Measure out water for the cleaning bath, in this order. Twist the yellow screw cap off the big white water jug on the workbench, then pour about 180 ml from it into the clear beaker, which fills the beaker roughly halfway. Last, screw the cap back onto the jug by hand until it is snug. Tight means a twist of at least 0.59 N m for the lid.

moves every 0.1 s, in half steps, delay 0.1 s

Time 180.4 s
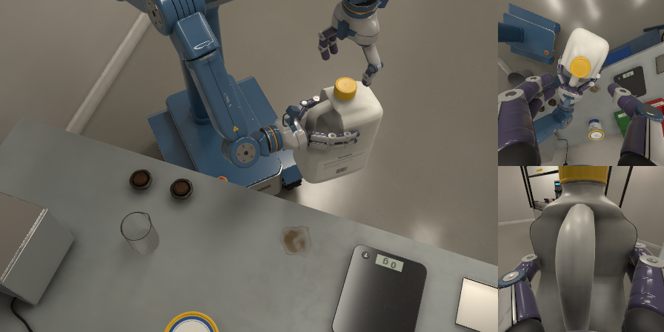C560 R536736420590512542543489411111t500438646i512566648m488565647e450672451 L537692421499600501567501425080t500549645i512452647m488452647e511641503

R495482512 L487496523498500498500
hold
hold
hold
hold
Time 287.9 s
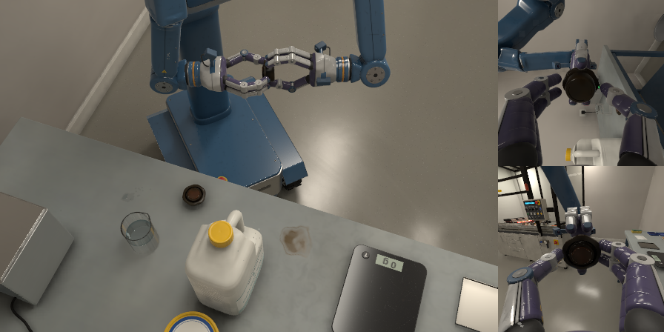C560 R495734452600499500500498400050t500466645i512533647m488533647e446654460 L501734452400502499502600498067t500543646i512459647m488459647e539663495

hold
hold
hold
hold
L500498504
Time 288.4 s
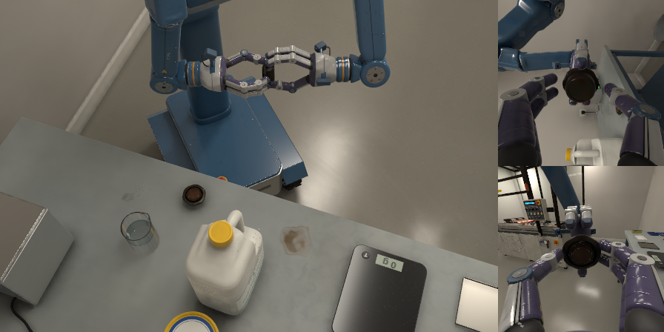C560 R495734452600499500500498400050t500466645i512533647m488533647e446654460 L501734452400502499502600498070t500544646i512457647m488457647e539663495

hold
L502498504
L506498504
L516498503
L526498502
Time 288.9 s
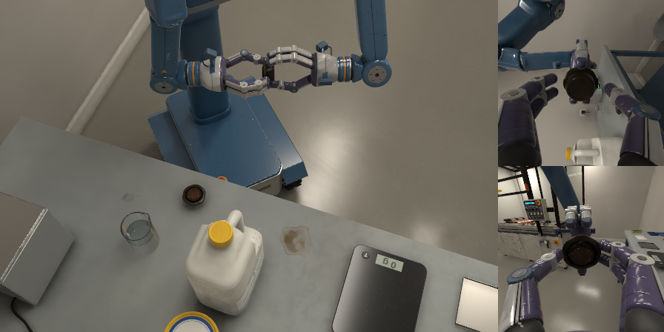C560 R495734452600499500500498400050t500466645i512533647m488533647e446654460 L503734452400502499502600498070t500544646i512457647m488457647e541663496

L538498505500500498500
L549500509500500496500
L561502512501500490500
L569504515501500482500
L576504521500500474500
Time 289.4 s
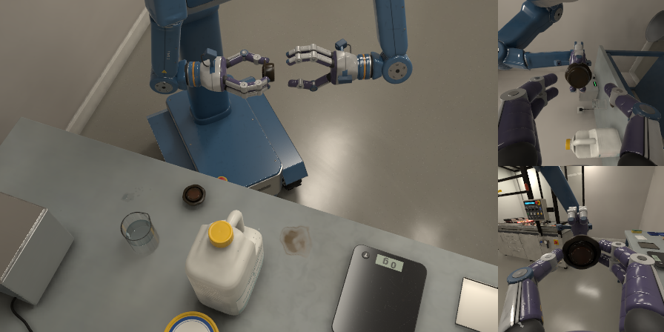C560 R495734452600499500500498400050t500466645i512533647m488533647e446654460 L517735454400509500509600498070t500544646i512457647m488457647e551664503

L580506527502500468500
L584506529504500466500
L586506528504500464500
L580506527502500466500
L572506525502500470500
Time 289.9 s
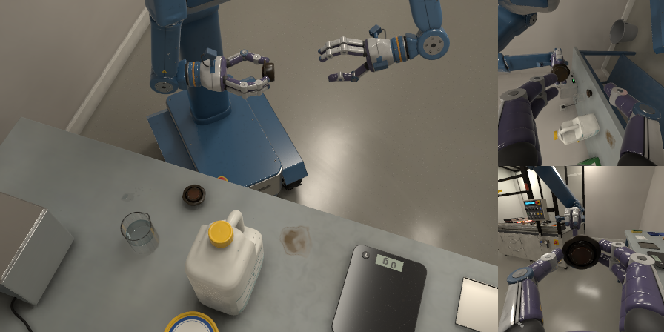C560 R495734452600499500500498400050t500466645i512533647m488533647e446654460 L539738460407538500538593500070t500544646i512457647m488457647e561660516

L555504520502500476500
L535502516501500484500
L519500511501500490500
hold
hold
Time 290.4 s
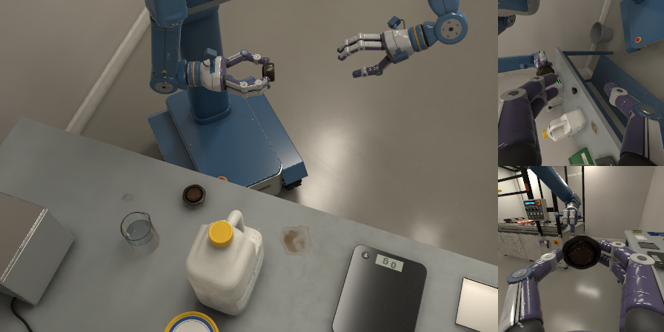C560 R495734452600499500500498400050t500466645i512533647m488533647e446654460 L549740463413549500549587501070t500544646i512457647m488457647e564659521

hold
R500502500500500504500
R499508492498502506500
R499516480499504512500
R498524470497506518500
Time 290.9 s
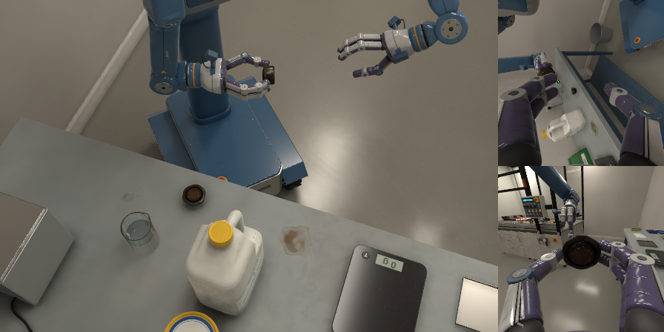C560 R495736449600504499499498400050t500466645i512533647m488533647e443653458 L549740463413549501549587501070t500544646i512457647m488457647e563659521

R495532458496510524500
R490538447496514530500
R484538441498516534500
R478538435500516534500
R472534436500518534500
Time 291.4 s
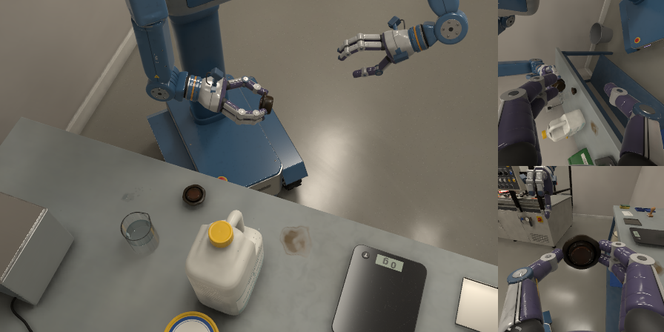C560 R492747434595530487489494401050t500466645i512533647m488533647e432649455 L549740463413549501549587501070t500544646i512457647m488457647e563659521

R466532436502520534500
R460528441504520534500
R454528441504520534500
R448524445506520532500
R445520450506522532500
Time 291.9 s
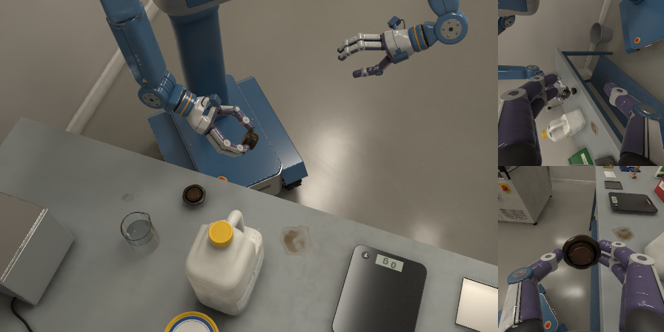C560 R481756416578556474474493404050t500466645i512533647m488533647e418645454 L549740463413549501549587501070t500544646i512457647m488457647e563659521

R447516459506520528500
R458510473505514522500
R469506484505510514500
R479504491503508508500
R488502499
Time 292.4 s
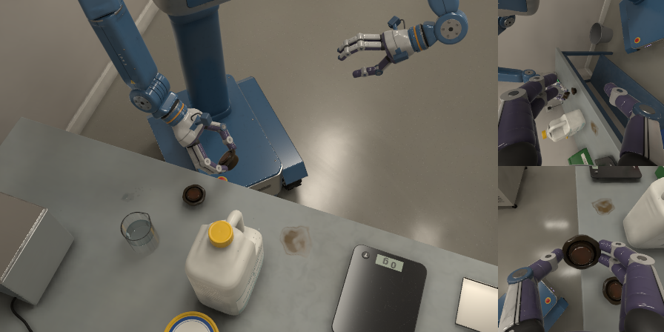C560 R471759408564570469463492407050t500466645i512533647m488533647e411643454 L548740463413549501549587501070t500544646i512457647m488457647e563659521

hold
R496500506500500502500
hold
hold
hold
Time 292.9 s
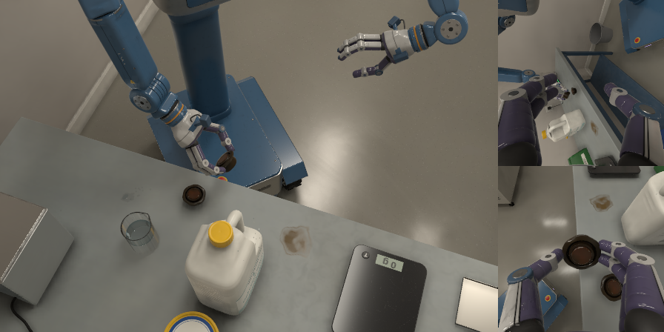C560 R471759408563571469463492407050t500466645i512533647m488533647e411642455 L548740463413549501549587501070t500544646i512457647m488457647e563659521

hold
R496498504
R496498502
hold
hold
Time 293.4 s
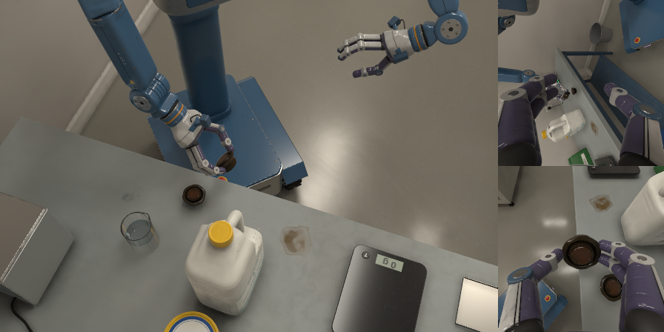C560 R471759408563571469463492407050t500466645i512533647m488533647e411642455 L548740463413549501549587501070t500544646i512457647m488457647e563659521

hold
R492500503498502500500
R488498501496506502500
R482496495492510505500
R475494492490512507500
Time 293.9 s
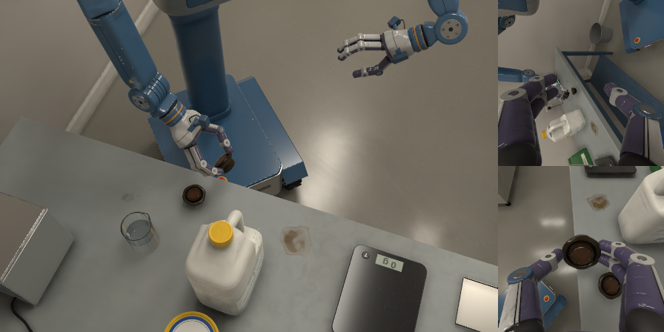C560 R468759406560571463459488410050t500466645i512533647m488533647e411642455 L548740463413549501549587501070t500544646i512457647m488457647e563659521

R467494488489516509500
R461494487489520513500
R457496487491522515500
R455496489493522516500
R455496491497520514500
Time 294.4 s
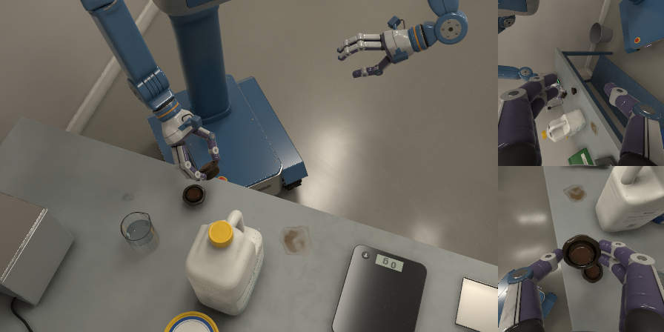C560 R459758402545573449447476419050t500466645i512533647m488533647e410639458 L548740463413549501549587501070t500544646i512457647m488457647e563659521

R455498491499518514500
R455498493501518514500
R456498495503518512500
R458500497505516512500
R460502497505514510500
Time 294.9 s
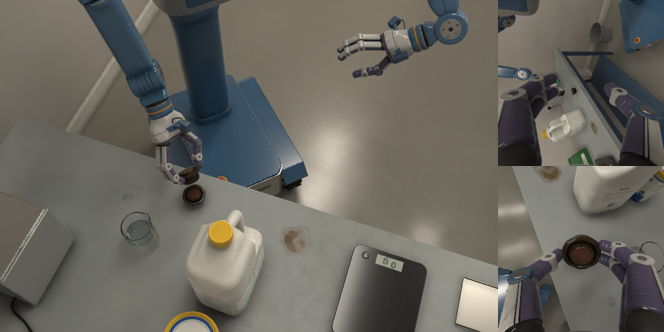C560 R447759399527579445437471428050t500466645i512533647m488533647e407638459 L548740463413549501549587501070t500544646i512457647m488457647e563659521

R460502497505514510500
R458504497507516510500
R458504499509516509500
R460506501509516509500
R458508503509514511500
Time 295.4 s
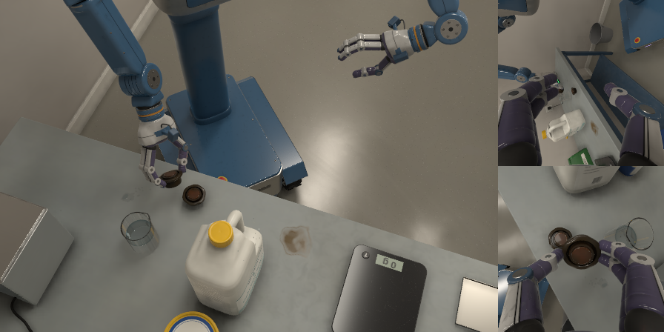C560 R438760398514584447431470434050t500466645i512533647m488533647e400639458 L548740463413549501549587501070t500544646i512457647m488457647e563659521

R456512505511514511500
R454516507515514511500
R453518511519514513500
R455518515521512511500
R457520519523512511500
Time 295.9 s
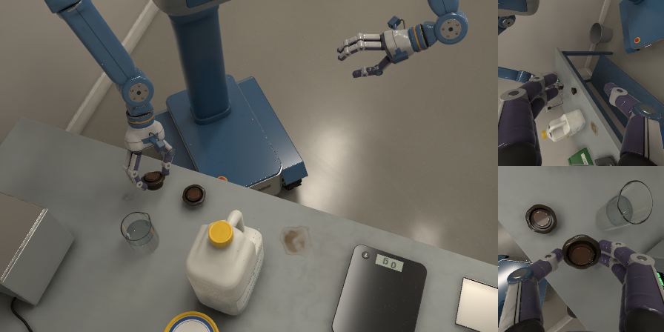C560 R426765399501591460426473438050t500466645i512533647m488533647e392641456 L548740463413549501549587501070t500544646i512457647m488457647e563659521

R459520521527510508500
R459520523530508506500
R462520525532504502500
R466518526532502500500
R472514526530502496500
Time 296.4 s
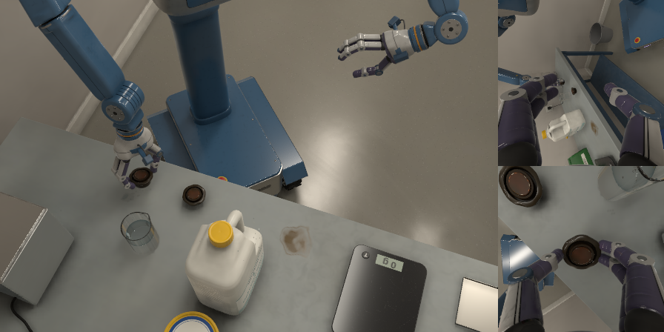C560 R418770404496599486423488437050t500466645i512533647m488533647e383647452 L548740463413549501549587501070t500544646i512457647m488457647e563659521

R478510524524500494500
R483506519518500495500i500490498m500490498
R487502515512500497500
hold
hold
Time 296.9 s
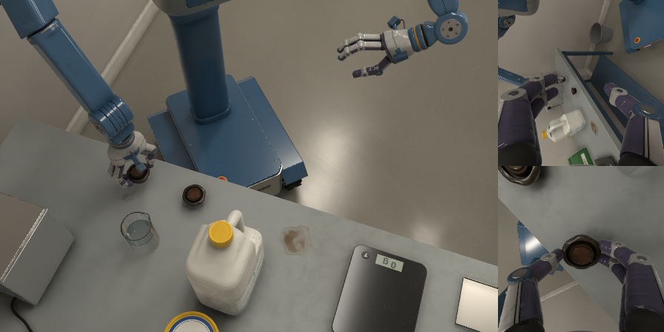C560 R416772407500600500423500436050t500466645i512533647m488533647e379651451 L548740463413549501549587501070t500544646i512457647m488457647e563659521

hold
R489502509
R489508509500498500500
R488516507500496500500
R490522507500494502500
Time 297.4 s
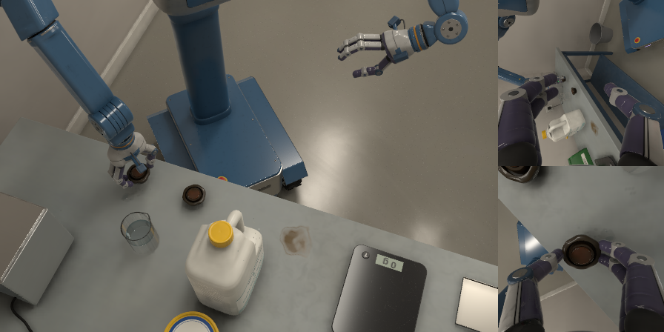C560 R416774407501600500424501434050t500466645i512533647m488533647e379652450 L548740463413549501549587501070t500544646i512457647m488457647e563659521

R491524509500494502500
R491522509
R491518509500498500500
R491512509
R491506509
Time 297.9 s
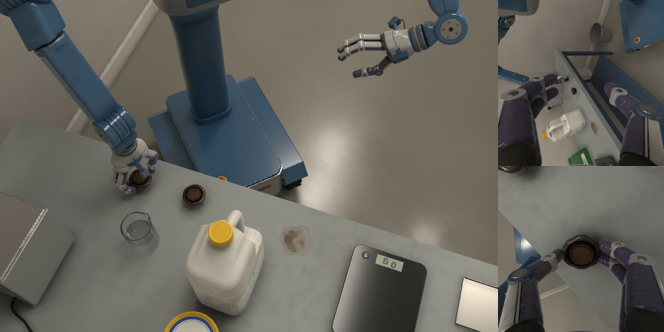C560 R416780407500600500427500432050t500466645i512533647m488533647e382655447 L548740463413549501549587501070t500544646i512457647m488457647e563659521

hold
hold
R491498509
hold
hold
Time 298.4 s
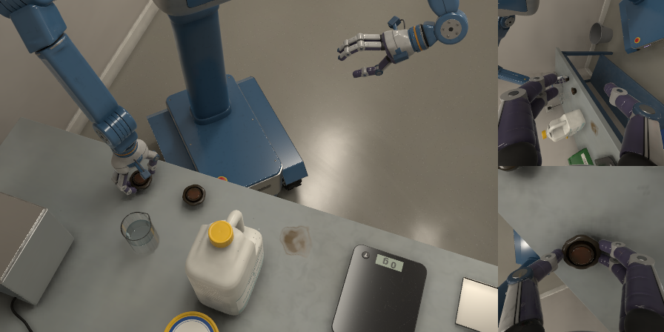C560 R416781407500600500427500432050t500466645i512533647m488533647e382655446 L548740463413549501549587501070t500544646i512457647m488457647e563659521

Rt500508499i500493499m500493499
Rt500503500i500498500m500498500
Rt500499500i500501500m500501500
Rt500497500i500503500m500503500
Rt500495500i500505500m500505500
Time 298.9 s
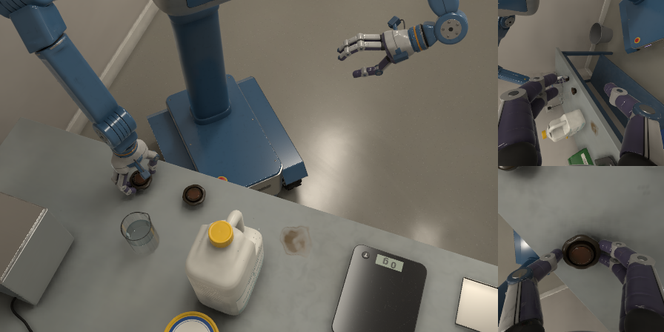C560 R416781407500600500427500432054t500464646i512534647m488534647e382655446 L548740463413549501549587501070t500544646i512457647m488457647e563659521

Rt500484499i500516499m500517499
Rt500487500i500514500m500514500
hold
Rt500498500i500503500
hold
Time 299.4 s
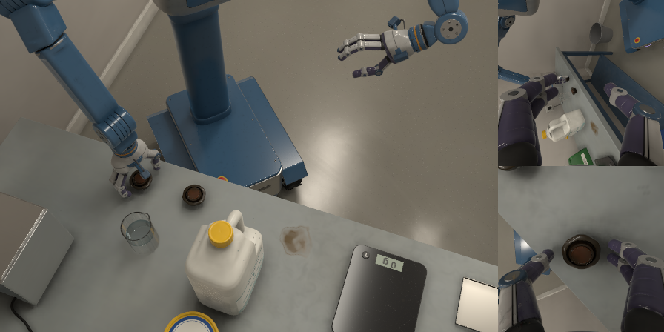C560 R416781407500600500427500432082t500450646i512549647m488549647e382655446 L548740463413549501549587501070t500544646i512457647m488457647e563659521

hold
hold
R491496509
hold
R491494509
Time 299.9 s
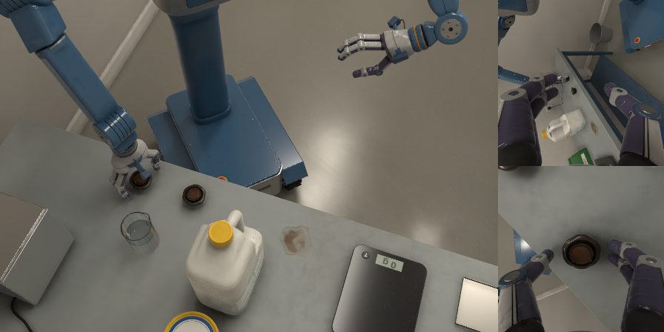C560 R416780407500600500427500432082t500450645i512549647m488549647e382655446 L548740463413549501549587501070t500544646i512457647m488457647e563659521

R491488509
R491478509
R491458509
R491442509
R491434509
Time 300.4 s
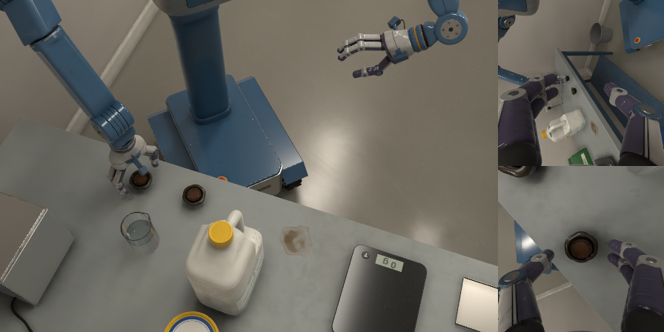C560 R416772407500600500427500432082t500450645i512549647m488549647e378651451 L548740462413549501549587501070t500544646i512457647m488457647e563659521

R491438509
R491450509
R491470509 L500498504
R490486507
hold
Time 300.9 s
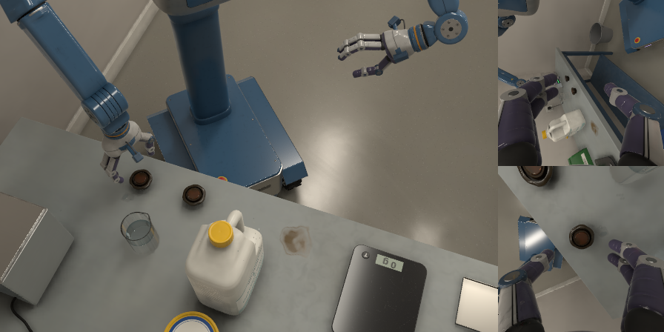C560 R416762407500600500427500432082t500450645i512549647m488549647e375647456 L548740463413549501549587501070t500544646i512457647m488457647e563659521

hold
hold
R489492509
R486482507
R482470507
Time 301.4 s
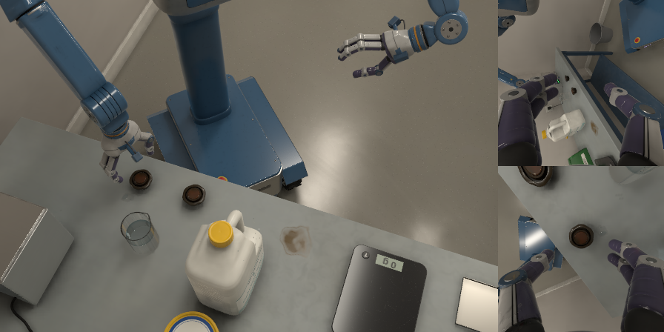C560 R415760407500600500427500432082t500450645i512549647m488549647e374647457 L549740462413549501549587501070t500544646i512457647m488457647e563659521

R481460509
R477450510
R475444510
R476448508
R478454507
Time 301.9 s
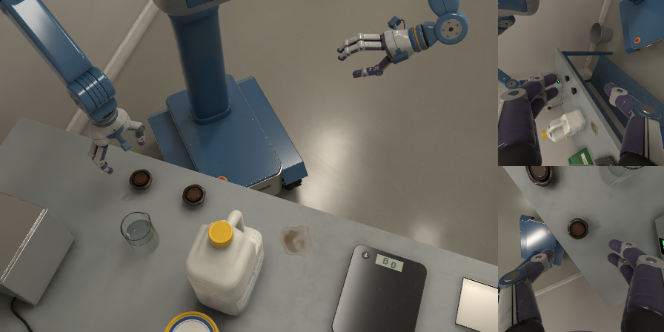C560 R412748407500600500427500432082t500450645i512549647m488549647e365646465 L548740463413549501549587501070t500544646i512457647m488457647e563659521

R480466507
R485480509
R489490509
hold
hold
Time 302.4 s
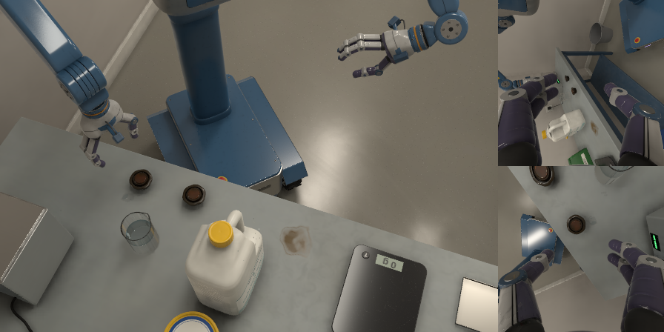C560 R410743407500600500427500432082t500450645i512549647m488549647e362645467 L548740462413549501549587501070t500544646i512457647m488457647e563659521

hold
hold
hold
hold
hold
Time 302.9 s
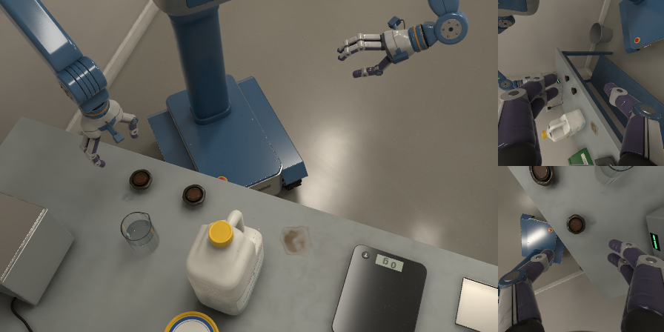C560 R410743407500600500427500432082t500450645i512549647m488549647e363645467 L548740462413549501549587501070t500544646i512457647m488457647e563659521

hold
hold
hold
hold
hold
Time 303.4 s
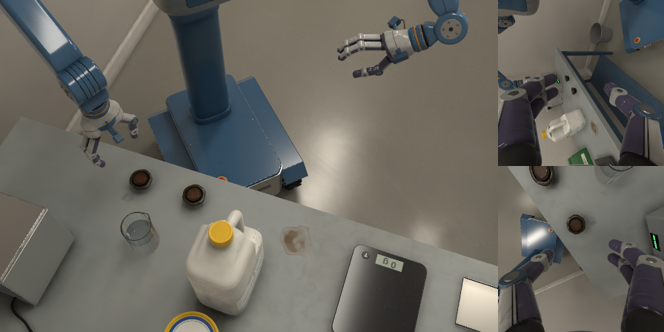C560 R410743407500600500427500432082t500450645i512549647m488549647e363645467 L548740462413549501549587501070t500544646i512457647m488457647e563659521

hold
hold
hold
hold
hold
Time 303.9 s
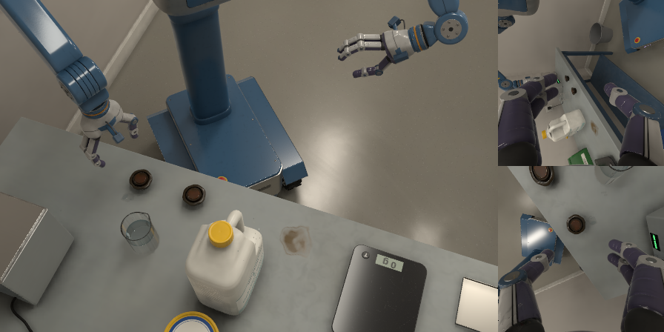C560 R410743407500600500427500432082t500450645i512549647m488549647e363645467 L548740462413549501549587501070t500544646i512457647m488457647e563659521

done
